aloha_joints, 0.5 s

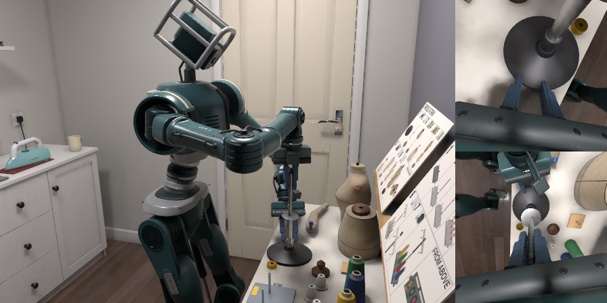R joints 84 27 -83 112 -93 96 -27, 381 -56 1036, 0 0 -100, 93 38 0, 12. L joints 38 35 -77 109 -136 54 3, 366 12 823, 19 -50 -85, -93 -37 1, 30. Torso joints 465. Base. Camera 607 -1141 1437, -36 90 -26, 93 36 -2
[0.663, 0.615, -1.342, 1.910, -2.376, 0.940, 0.048, 0.27, 1.466, 0.466, -1.445, 1.960, -1.632, 1.683, -0.476, 0.11, 0.465, 0.000, 0.000, 0.000]

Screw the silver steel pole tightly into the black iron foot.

[0.662, 0.613, -1.343, 1.906, -2.381, 0.941, 0.049, 0.27, 1.446, 0.465, -1.422, 1.953, -1.638, 1.702, 0.382, 0.00, 0.465, 0.000, 0.000, 0.000]
